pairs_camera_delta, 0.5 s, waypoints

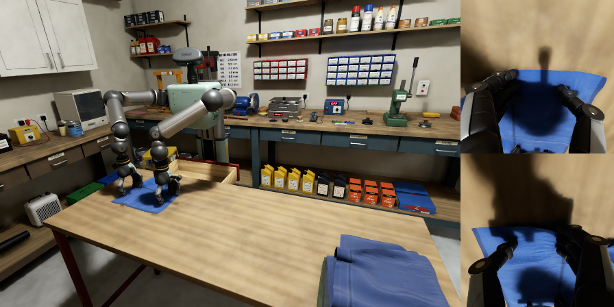R -514 183 1241, 7 92 39, 41 -39 83, 65, tips 0 -43 144, 23 40 147, 0 40 147, -23 41 146. L -301 208 1149, 5 92 39, -41 38 -83, 64, tips 0 42 145, 23 -40 146, 0 -40 147, -23 -40 146. Base. Camera 1463, -5 -93 -37

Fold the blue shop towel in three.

R: position x=+8 y=-13 z=-10 rotation rx=+0.2 ry=+0.8 rz=+0.2 grip=-1 thumb thumb_x=+0 thumb_y=+2 thumb_z=+0 index index_x=+0 index_y=+0 index_z=+0 middle middle_x=+0 middle_y=+0 middle_z=+0 ring ring_x=+0 ring_y=+0 ring_z=+0 | L: position x=+0 y=+2 z=+2 rotation rx=+0.8 ry=-0.4 rz=-0.4 grip=+2 thumb thumb_x=+0 thumb_y=+2 thumb_z=+0 index index_x=+0 index_y=+0 index_z=+1 middle middle_x=+0 middle_y=+0 middle_z=+0 ring ring_x=+0 ring_y=+0 ring_z=+0 | base forward=+0 left=+0 turn_left=+0.0
